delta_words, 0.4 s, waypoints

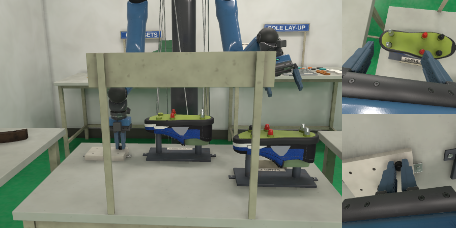R -221 486 1315, 0 100 0, 100 0 -8, 14. L 391 219 1126, 14 77 -63, -98 21 5, 94. Base. Camera 1304, 0 26 97, 100 2 0

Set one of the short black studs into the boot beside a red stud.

R right 5 up 40 ccw 23 close 5 B500500500
